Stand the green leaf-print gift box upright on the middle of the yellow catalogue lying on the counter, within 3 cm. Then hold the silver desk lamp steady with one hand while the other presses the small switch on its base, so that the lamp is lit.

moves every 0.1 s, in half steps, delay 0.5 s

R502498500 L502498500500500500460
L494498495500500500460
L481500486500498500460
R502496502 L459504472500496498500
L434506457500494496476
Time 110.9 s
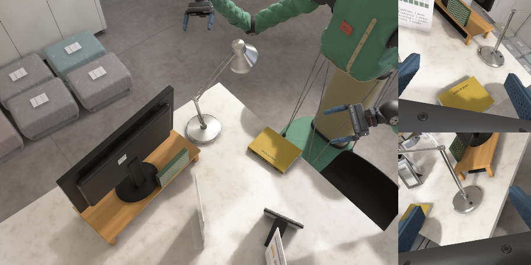C557 R492791584483534408407525527110e573866677 L614784444408539500496490599110e766834422

L419508450500492496500
L410510451501490494500
L409512465501488494500
L409516483501486494500
R506496503 L408520497503484492500
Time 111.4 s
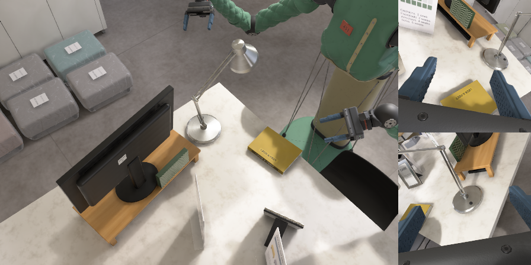C557 R492791584483534408407525527110e573866677 L604785437409540498493490599065e755836419

L405524509503482490500
L404526516501480490500
L404528518501480490500
L406528519503480490500
L403528520503480490500
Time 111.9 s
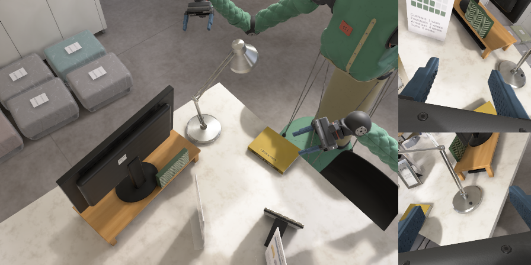C557 R492791584483534408407525527110e573866678 L578790429412546488481489598065e724841417

L403526520501480490500
L403526520501480490500
L406528519503480490500
L403528520503480488500e395468524
L405528521501480488500e410430495
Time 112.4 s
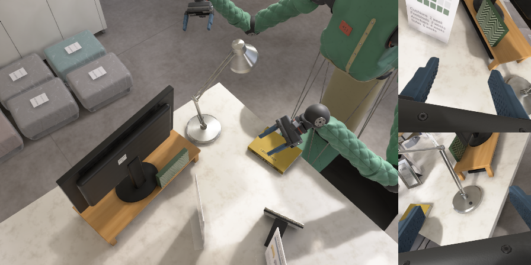C557 R492791584483534408407526527110e573866678 L550799433421555474463490592065e691844423

L408526519501482490500e417406482
L406526519503482490500e413398485
L408526519503480490500e408396497
L405526521503480490500e402392510
L405524521503482490500e401392524
